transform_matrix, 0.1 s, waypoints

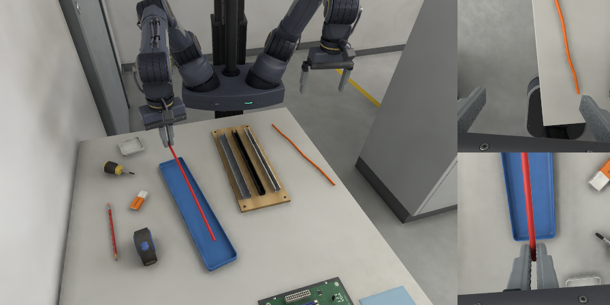R 626 -239 106, 0 0 -100, 37 -93 0, 6. L 511 224 185, 0 0 -100, 0 -100 0, 110. Base. Camera 1268 -126 650, -73 7 -68, 9 100 0
right matrix: 0.927 0.375 0.004 0.626 0.375 -0.927 0.002 -0.239 0.005 0.000 -1.000 0.106; gripper: 0.006
left matrix: 1.000 0.000 -0.002 0.511 0.000 -1.000 0.000 0.224 -0.002 0.000 -1.000 0.185; gripper: 0.110
base: 0.000 0.000 0.000

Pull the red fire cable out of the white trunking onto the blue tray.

right matrix: 0.927 0.375 0.005 0.641 0.375 -0.927 0.002 -0.232 0.006 0.000 -1.000 0.068; gripper: 0.000
left matrix: 1.000 0.000 -0.001 0.510 0.000 -1.000 0.000 0.224 -0.001 0.000 -1.000 0.185
